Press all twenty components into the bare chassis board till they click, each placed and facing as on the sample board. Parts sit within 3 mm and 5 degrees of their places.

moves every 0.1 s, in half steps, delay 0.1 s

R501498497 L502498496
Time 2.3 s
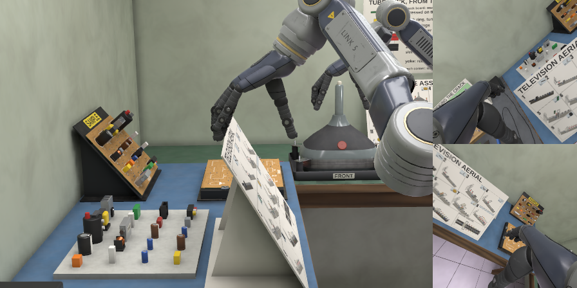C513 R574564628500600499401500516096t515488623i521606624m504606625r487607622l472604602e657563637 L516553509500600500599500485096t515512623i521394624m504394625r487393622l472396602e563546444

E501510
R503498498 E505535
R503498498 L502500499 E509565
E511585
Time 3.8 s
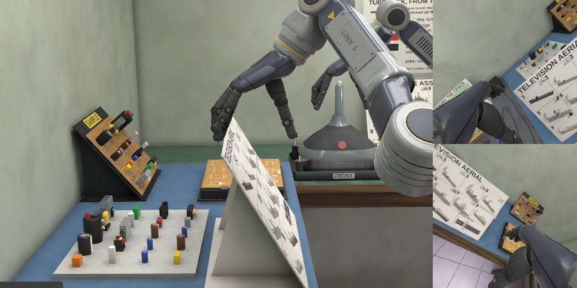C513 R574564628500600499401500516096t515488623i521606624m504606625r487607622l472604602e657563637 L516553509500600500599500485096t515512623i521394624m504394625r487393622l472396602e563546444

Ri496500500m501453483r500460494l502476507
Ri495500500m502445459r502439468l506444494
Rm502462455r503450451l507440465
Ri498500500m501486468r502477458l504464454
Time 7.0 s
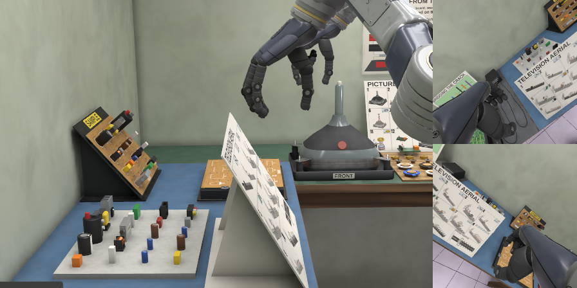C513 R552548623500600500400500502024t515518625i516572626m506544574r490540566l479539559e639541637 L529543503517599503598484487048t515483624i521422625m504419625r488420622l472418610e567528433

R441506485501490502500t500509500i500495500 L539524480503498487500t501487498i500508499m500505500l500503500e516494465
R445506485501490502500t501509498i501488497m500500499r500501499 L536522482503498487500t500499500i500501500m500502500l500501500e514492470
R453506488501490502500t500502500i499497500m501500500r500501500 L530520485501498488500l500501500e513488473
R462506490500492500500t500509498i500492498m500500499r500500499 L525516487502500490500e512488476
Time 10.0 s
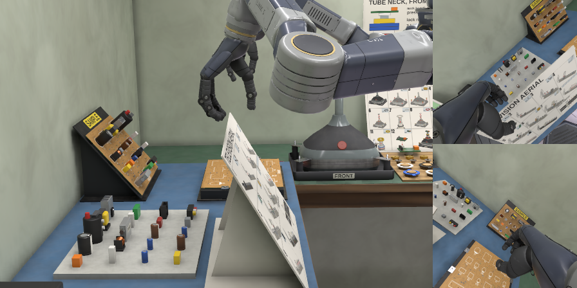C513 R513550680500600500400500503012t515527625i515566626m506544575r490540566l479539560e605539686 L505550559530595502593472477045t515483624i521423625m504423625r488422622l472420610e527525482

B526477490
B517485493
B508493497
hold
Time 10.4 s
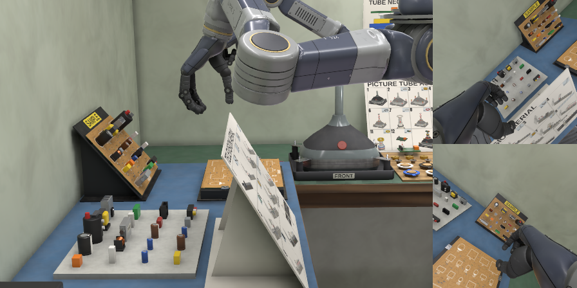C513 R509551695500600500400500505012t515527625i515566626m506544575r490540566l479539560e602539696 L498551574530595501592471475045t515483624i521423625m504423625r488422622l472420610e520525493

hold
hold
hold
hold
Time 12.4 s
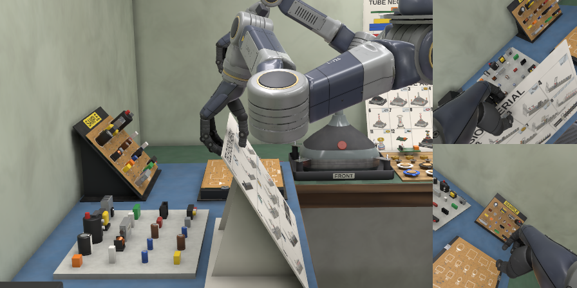C513 R510550694500600501400500505012t515527625i515566626m506544575r490540566l479539560e602539696 L507572571530595502593472475029t515475624i521432625m504431625r488430622l472428610e524539488

L503498498i500504500m500506499r500505500l500505500
Lt500495500i500505500m500505500r500505500l500506500
Lt500496500i500504500m500505500r500505500l500506500
Lt500497500i500504500m500504500r500505500l501506500
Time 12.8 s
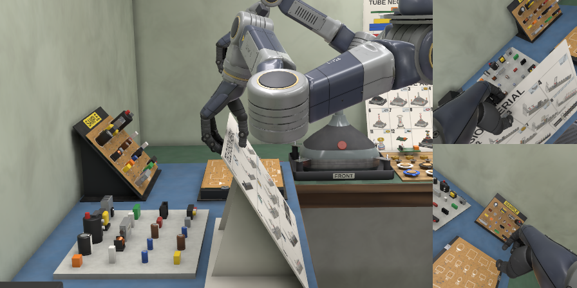C513 R510550694500600501400500505012t515527625i515566626m506544575r490540566l479539560e602539696 L508572571530595502593472475020t515470624i521436625m504436625r488435622l472434610e524539487

Lt500497500i500505500m500505500r500505500l501506500
Lt500496500i500504500m500505500r500505500l500506500
Lt500496500i500505500m500505500r500505500l500506499
Lt500496500i500505500m500505500r500505500l500506499
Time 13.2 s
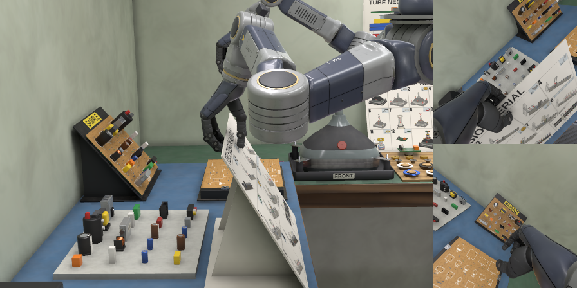C513 R510550694500600501400500505012t515527625i515566626m506544575r490540566l479539560e602539696 L508572571530595502593472475010t515466624i521441625m504442625r488442622l472442610e524539487

Lt500501500i500505500m500505500r500505500l500504500
Li500505500m500505500r500505500
Lt500495498i500502499m500501499r500505500l500502500
Lt502481494i499507497m500503498r500502500l501500500
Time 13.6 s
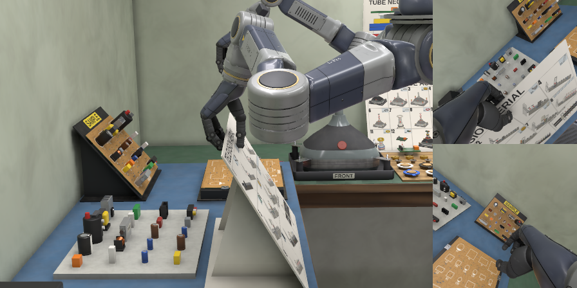C513 R510550694500600501400500505012t515527625i515566626m506544575r490540566l479539560e602539696 L508572571530595502593472475004t515467624i521447626m504448625r488448622l472447609e524539487

Lt504468486i499514493m501506496r500503500l500502500
Lt505462480i499521489m501509495
Li498522488m501509495l500502500
Lt504466481i498523488m500510495
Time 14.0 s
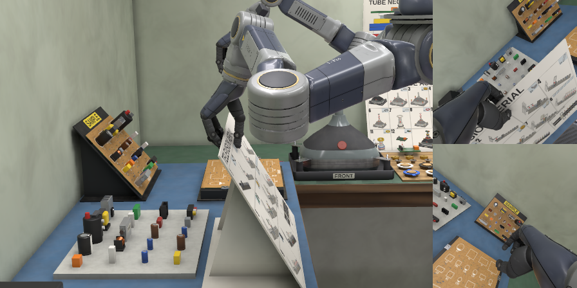C513 R510550694500600501400500505012t515527625i515566626m506544575r490540566l479539560e602539696 L508572570530595502593472475000t516459623i521447625m504449624r487451622l472449609e524539487

Lr501506497
Ll500501500
hold
hold
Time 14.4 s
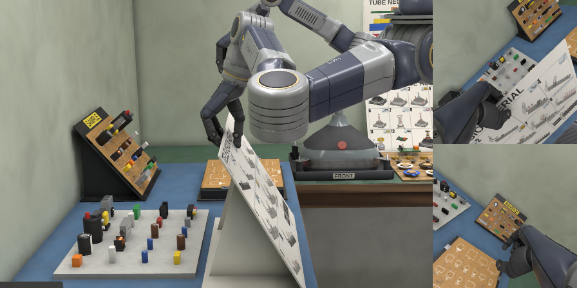C513 R510550694500600501400500505012t515527625i515566626m506544575r490540566l479539560e602539696 L508572571530595502593472475000t516459623i521447625m502450624r487452622l472450609e524539487

L515498497498498501500
L534492496
L549472497e494484502
L555450496e491452501
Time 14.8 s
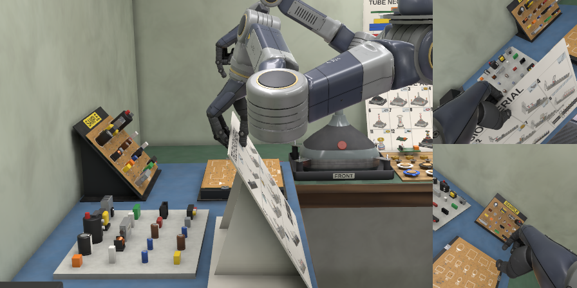C513 R509550694500600501400500505012t515527625i515566626m506544575r490540566l479539560e602539696 L514570570529596501593472476000t516459623i521447625m502450624r487452622l472450609e524538488

L544422494501502502500t503466481i498524487m503510494r501503498e495404493
Re497496499 L528398491501506502500e503388486
L512390479501514504500e519396475
L504394468503522508500e529434465
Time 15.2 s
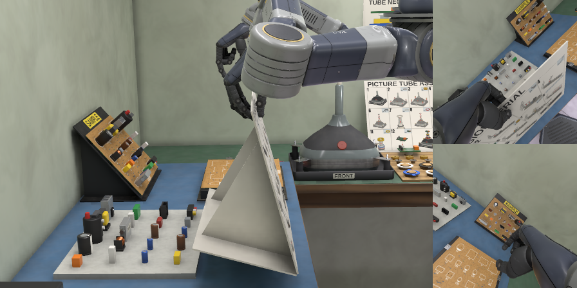C513 R510550694500600501400500505012t515527625i515566626m506544575r490540566l479539560e602539696 L520550568527596500592475471000t516460623i521447625m504450624r488453621l472450609e525516484

L500410444504520509500e533488456
L498432419505512511500e549508437
L497456400504504509500e578504412
L495476391503498508500e607494404
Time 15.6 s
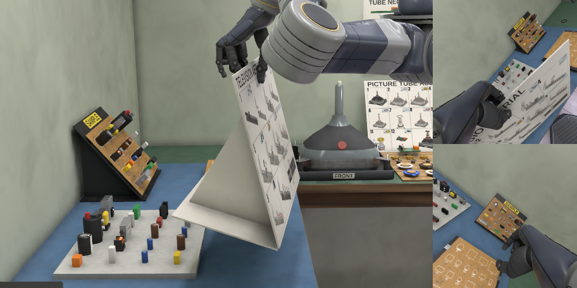C513 R509550694500600500400500505012t515527625i515566626m506544575r490540566l479539560e602539696 L519535552519598501591483461000t516460623i521447625m504450624r488452621l472450609e537515470

L496486389502496506500e613506414
L494488390502496506500e601530435
L494490392502494506500e583548455
L493490391502494506500e575552468
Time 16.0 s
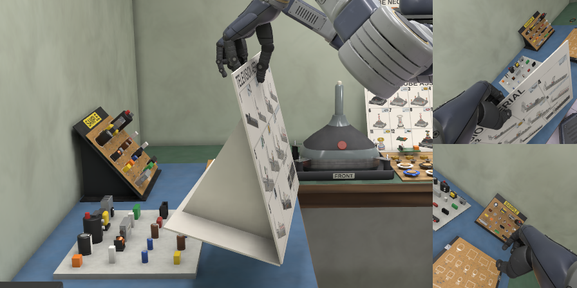C513 R510550694500600501400500505012t515527625i515566626m506544575r490540566l479539560e602539696 L517533528514599504593489464000t516460623i521447625m504450624r488452621l472450609e560521454

Re497500499 L493490391501494504500e571548475
L494490390501494504500e564542483
L497488390501494504500e558532489
L497486390501494504500e549526493
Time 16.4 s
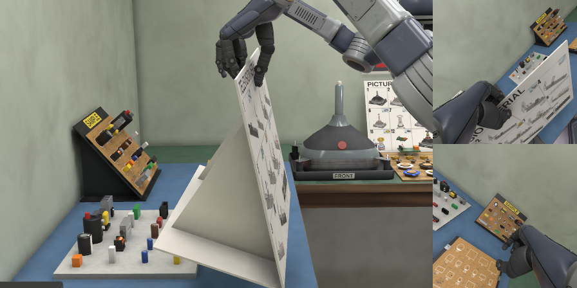C513 R509550694500600501400500505012t515527625i515566626m506544575r490540566l479539560e602539696 L515531503510599506595493468000t516460623i521447625m504450624r488452621l472450609e575530450

L495486391501494504500e543522495
L495486391501494504500e537514497
L496486393499494506500
L498486392499494506500
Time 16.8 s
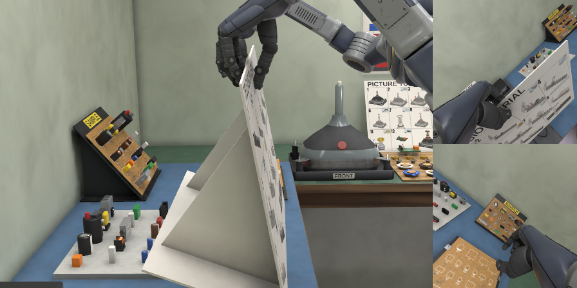C513 R509550694500600501400500505012t515527625i515566626m506544575r490540566l479539560e602539696 L513529479506600508596496473000t516460623i521447625m504450624r488452621l472450609e583534449

L498486392499492503500t501466481
L501486392499492503500
L504484393499492503500
L508484392498490501500
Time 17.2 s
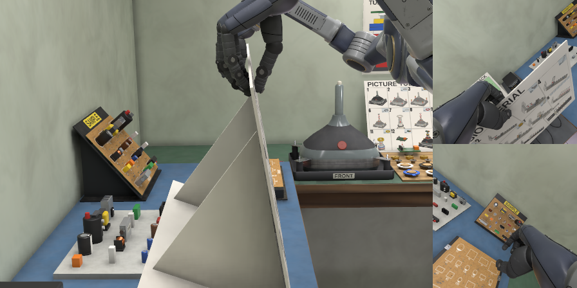C513 R509550694500600501400500505012t515527625i515566626m506544575r490540566l479539560e602539696 L513526455503600509598499478000t516460623i521447625m504450624r488452621l472450609e585533449

L518484395497490499500
L529484397499490498500
L537484399499490498500e516462499
L543484404497490499500
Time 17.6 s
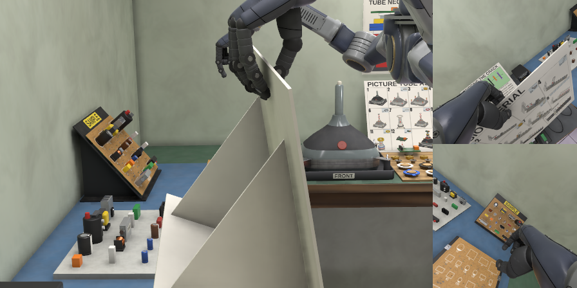C513 R509550693500600501400500505012t515527625i515566626m506544575r490540566l479539560e602539696 L518524432504600509599497485000t516460623i521447625m504450624r488452621l472450609e587526449

L546484415497490499500
L544486426499490498500
L537488441498492497500
L531490454498494497500
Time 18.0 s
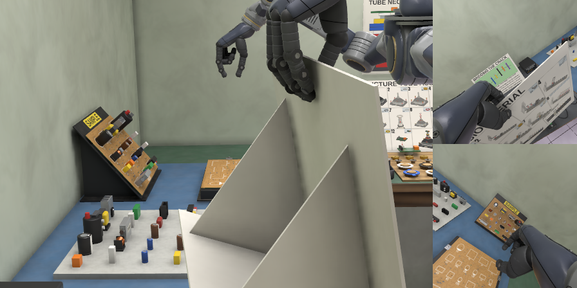C513 R509550693500600501400500505012t515527625i515566626m506544575r490540566l479539560e602539696 L527522414505599509600496493000t516460623i521447625m504450624r488452621l472450609e589518449

L524490469
L517492479499498498500
L509494492
hold
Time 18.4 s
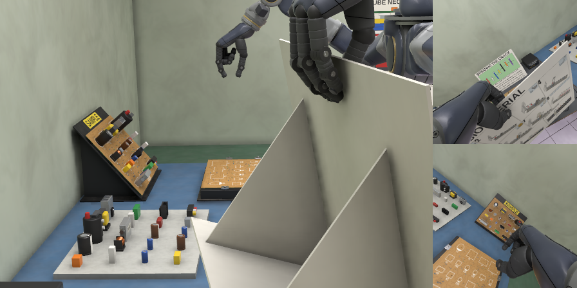C513 R509550693500600501400500505012t515527625i515566626m506544575r490540566l479539560e602539696 L530521409506599509600495494000t516460623i521447625m504450624r488452621l472450609e588514449

hold
hold
hold
hold
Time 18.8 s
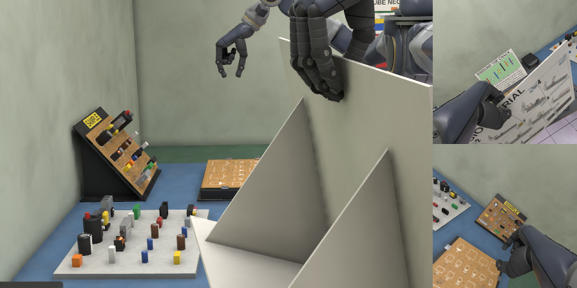C513 R509550693500600501400500505012t515527625i515566626m506544575r490540566l479539560e602539696 L530521409506599508600494494000t516460623i521447625m504450624r488452621l472450609e588515449

L503496505
hold
hold
hold
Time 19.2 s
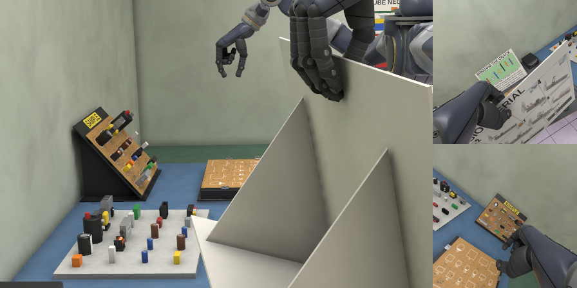C513 R509550693500600501400500505012t515527625i515566626m506544575r490540566l479539560e602539696 L530521409506599508600494494000t516460623i521447625m504450624r488452621l472450609e588515449

B502503500
B507513499
B513527498
B519539498
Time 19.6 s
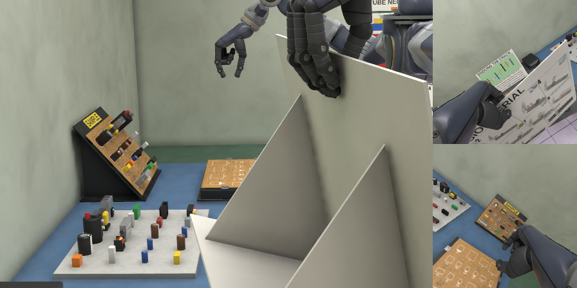C513 R507550691499600500400499506012t515527625i515566626m506544575r490540566l479539560e598539691 L527519407505600508600495494000t516460623i521447625m504450624r488452621l472450609e583515445

L490508485t500467481i498524486m501511493 B524547498
B526550498
B524548498
Lm500510494r500502499 B521541498
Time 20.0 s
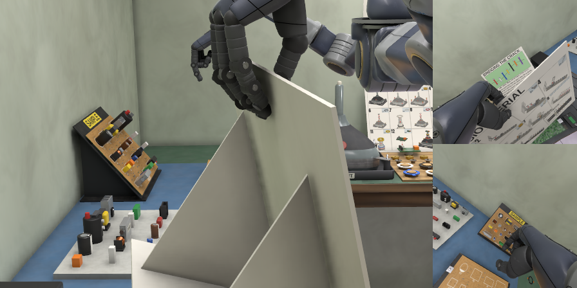C513 R489550672500600501400500506012t515527625i515566626m506544575r490540566l479539560e582539674 L507522388506599509600494493000t516460623i520447625m506450624r488453621l472450609e566515428

B516530498
B509517499
hold
hold
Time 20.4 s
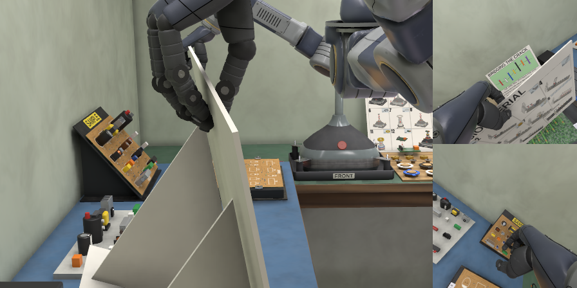C513 R483550666500600501400500507012t515527625i515566626m506544575r490540566l479539560e576539668 L500521381506599509600494493000t515460623i521448624m508450624r487452621l472450609e559515421

hold
hold
hold
hold
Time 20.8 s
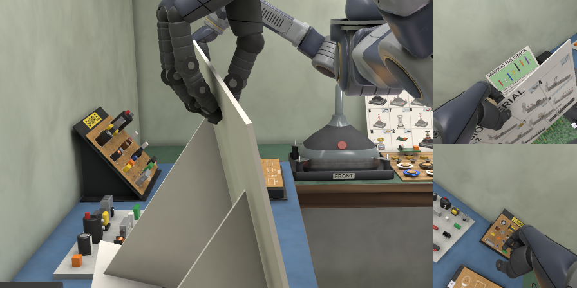C513 R483550667500600501400500506012t515527625i515566626m506544575r490540566l479539560e576539668 L501521382506599508600494493000t515460623i521448624m508450624r487452621l472450609e559515421

hold
hold
Lt501466481i498523487m497511493r501504499
hold
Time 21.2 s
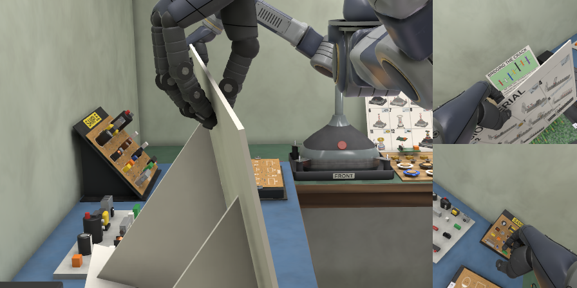C513 R483550666500600501400500506012t515527625i515566626m506544575r490540566l479539560e576539668 L501521382506599508600494493000t515460623i521448624m508450624r487452621l472450609e559515421

R501504502 L501500502
R500516500e497516500 L500514500i498523488r501502499e497514500
R503532500e498532501 L503530500e498532501
R504544502e500544500 L504542502e500544500
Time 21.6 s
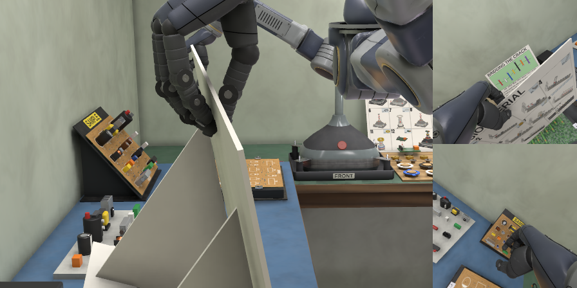C513 R483554666500600501400500506012t515527625i515566626m506544575r490540566l479539560e576543668 L500525382506599508600494493000t515460623i521448625m507450624r488452622l472450609e559519421

R504548502e500548500 L504546502e502548499
R503550500e500548500 L504546502e502548499
R503544500e500544500 L504540502t502466482i499523487m498512493r501503498e498544501
R504530502e496536501 L504528502e494532502
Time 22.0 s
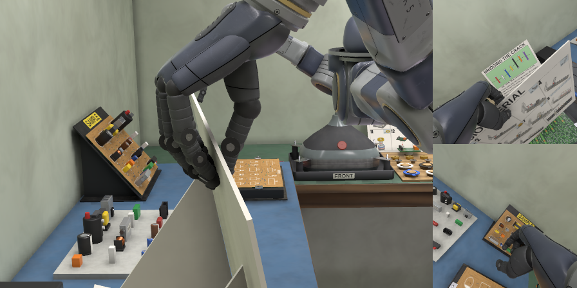C513 R483565666500600501400500506012t515527625i515566626m506544575r490540566l479539560e576553668 L501536382506599508600494493000t515460623i520448625m507450624r488452622l472450609e559529421

R504514502
L501498502
hold
hold
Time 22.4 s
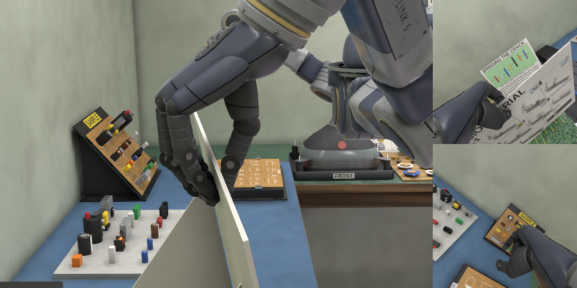C513 R483567666500600501400500506012t515527625i515566626m506544575r490540566l479539560e576555668 L500537382506599508600494493000t515461623i520448625m507450624r488452621l472450609e559531421

L504498502
R500500500
R495502489
R487506475
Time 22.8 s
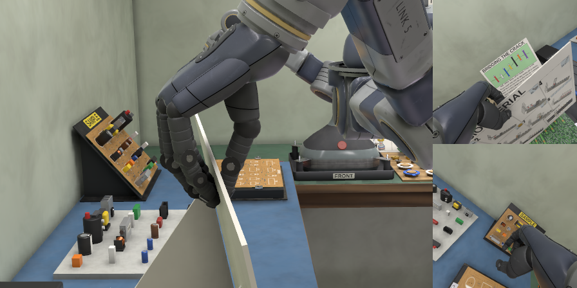C513 R483567665500600501400500507012t515527625i515566626m506544575r490540566l479539560e575556668 L501537382506599508600494493000t515461623i520448625m507450624r488452621l472450609e559531421

R474514452
R463522433500500503500 Lt503466481m498513492
R453530413e460510485
R447538401500500503500e448510478
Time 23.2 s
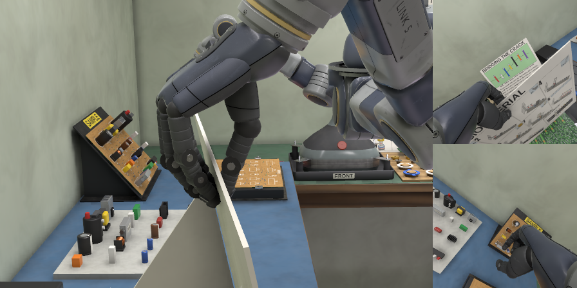C513 R474572651499600501400499506012t515527625i515566626m506544575r490540566l479539560e568557665 L500537382506599508600494493000t515461623i520448625m505450624r488452621l472450609e559531421

R443544396500500503500e440514471 Lm500510494r500502499
R441550397500500503500e440518467
R443556398501498504500e442520463 Lm502508495
R445564402e443524457 Lm503506496r500503499
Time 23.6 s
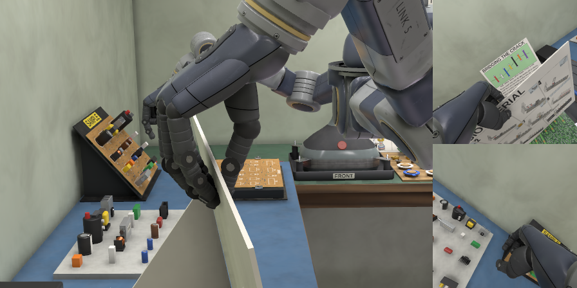C513 R461583628497600501400497506012t515527625i515566626m506544575r490540566l479539560e554561658 L500537382506599508600494493000t515460623i520448625m502450624r488452621l472450609e559531421

R451570410500500503500e448528454
R455578419498500504500e458532454 Lm501510494
R465580437
R475576454 Lm500512493
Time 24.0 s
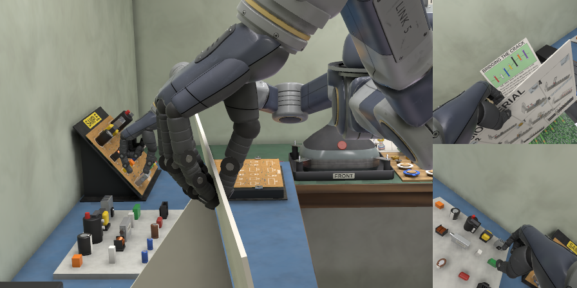C513 R450600609496600500400496505012t515527625i515566626m506544575r490540566l479539560e545567648 L500537382506599508600494493000t516460623i520448625m507449624r487452622l472450609e559531421

R485568472 Lt502466482m498513492
R493558483500500503500 Lm499512493
R498544494 Lm501509495
R502530499e502510496
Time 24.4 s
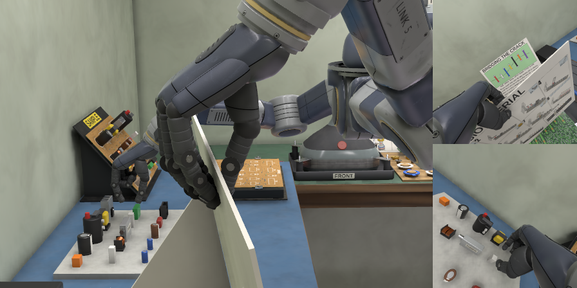C513 R447613605495600500400495505012t515527625i515566626m506544575r490540566l479539560e544574644 L500537382506599508600494493000t515460623i520448625m505450624r487452622l472450609e559531421

R503516500
hold
Lm502507496
hold
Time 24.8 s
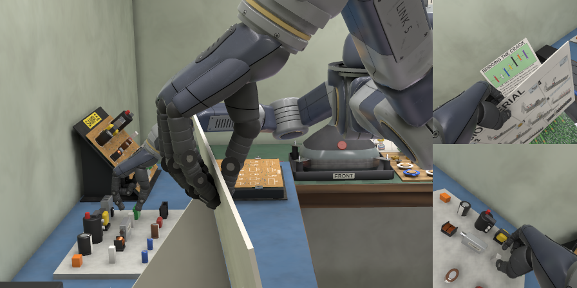C513 R447615605495600500400495505012t515527625i515566626m506544574r490540566l479539560e544574644 L500537382506599508600494493000t515460623i520448625m503450624r487452622l472450609e559531421

hold
Lm501509495
R502498503
R502498506
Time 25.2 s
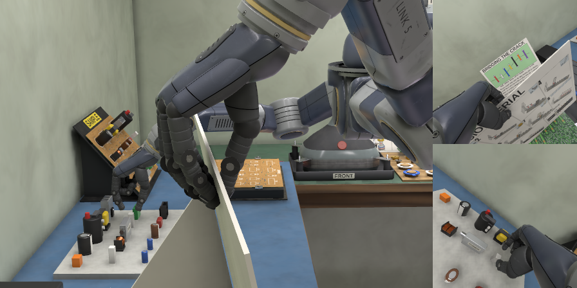C513 R447615605495600500400495505012t515527625i515566626m506544575r490540566l479539560e544574644 L500537382506599508600494493000t515460623i520448625m502450624r487452622l472450609e559531421

Lm502507496
hold
hold
R503508500501500502500
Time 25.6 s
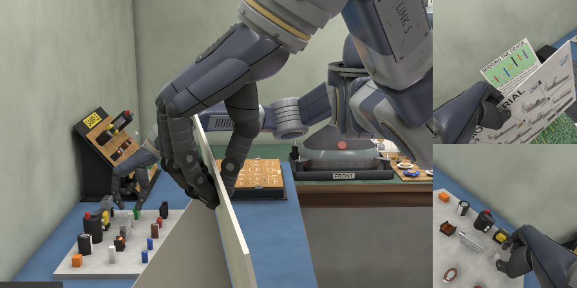C513 R447615605495600500400495505012t515527625i515566626m506544575r490540566l479539560e544574644 L500537382506599508600494493000t515460623i520448625m503450624r487452622l472450609e559531421

R504518499
R506524498
R503522500t499506500i500495500
R501516502t500507500i501494500
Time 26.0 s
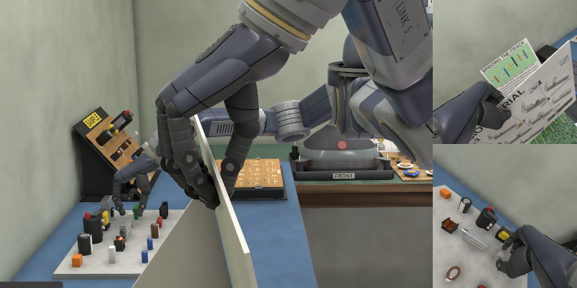C513 R448620605494600501400494505011t515529625i515565626m506544574r490540566l479539560e545577643 L500537382506599508600494493000t515460623i520448625m503450624r487452622l472450609e559531421

R503510500t500507500i501494500
R503504500t500506500i501494500
Rt500506500i501494500
Rt500503499i500497499
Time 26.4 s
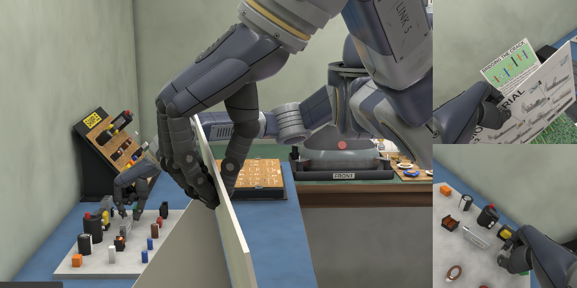C513 R448621605494600501400494505001t515535625i516559626m506544574r490540566l479539560e545577643 L500537382506599508600494493000t515460623i520448625m503450624r487452622l472450609e559531421

Rt501508497i501492497m500500499r500500499l500500499
Rt502514495i502487495m500500497r500500497l500500497 Lt502467482i498524487m502508496
Rt502517494i503484494l501500497
Rm500500497r500500497
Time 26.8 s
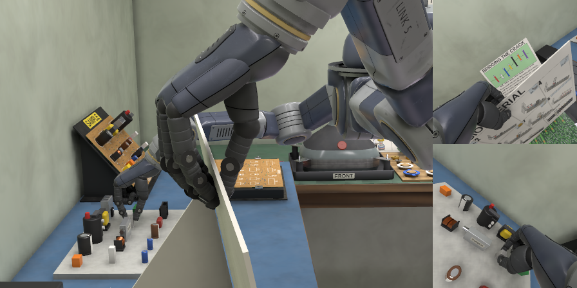C513 R448621605494600501400494505000t515536625i516558626m506544572r490540564l479539557e545577643 L500537382506599508600494493000t515460623i521448625m503450624r487452622l472450609e559531421

Rt501517494i502484494m500500497r500500497l501501498 Li497523487m502509495
R503496500m500500497l500500498
R504482502t502517494m500500497r500500497l500500498
R507466510m500500497r500500497l500500498 Lm500511493
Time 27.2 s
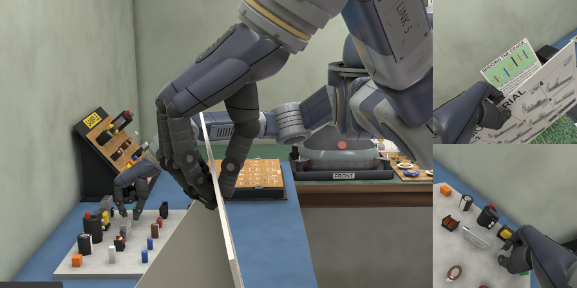C513 R448620605494600501400494505000t515536624i516558626m506544569r490540561l479540555e545577643 L500537382506599508600494493000t515460623i522448625m506449624r487451622l472450609e559531421

R518456532e513482525
R532452556m500500497r500501498l500501498e531482540
R547456584e554490548 Lm498512493
R557464602m500500497r500501498l500501498e570496551
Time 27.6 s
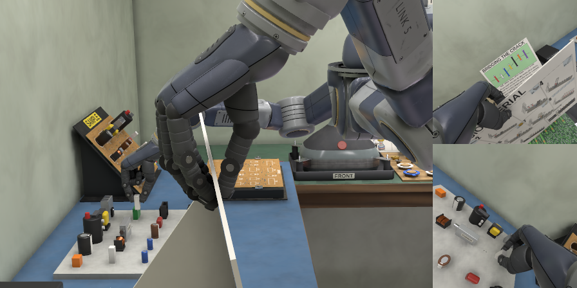C513 R454610616494600501400494505000t515536624i516558626m506544565r490541558l478541552e552574651 L500537382506599508600494493000t516460623i522448625m507450624r487452622l472450609e559531421

R563474612e578498548 L504496502
R564478614e578498540 Lm498513492r501504498
R564482614m500501499r499502499e578498533
R562486615e575498526 Lm499512493
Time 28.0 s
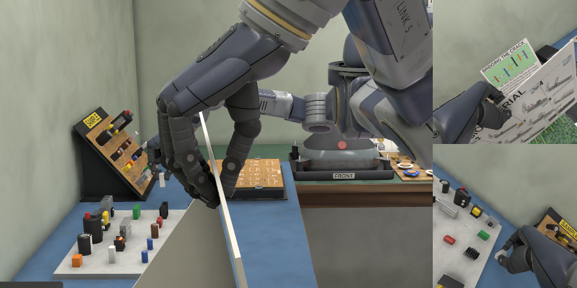C513 R467605641494600501400494505000t515536624i516558626m506545563r490541556l478541551e570574660 L501537382506599508600494493000t515460623i522448625m504450624r487452622l472450609e559531421

R563490617e570498519 Lm501508496
R565494616e565496515
R565496616
R563496617
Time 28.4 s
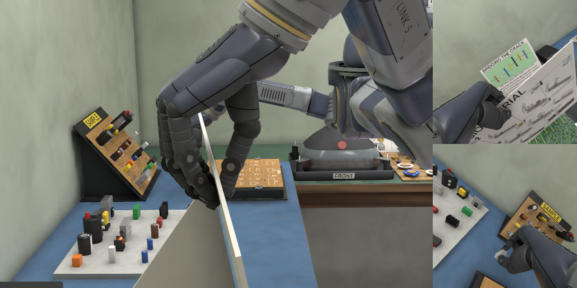C513 R481604666494600501400494505000t515536624i516558626m506545563r490543556l478541551e586574663 L501537382506599508600494493000t515460623i522448625m503450624r487452622l472450609e559531421

R563500617
R564502614e533490506
R564502614e526484509
R563504617e515484507
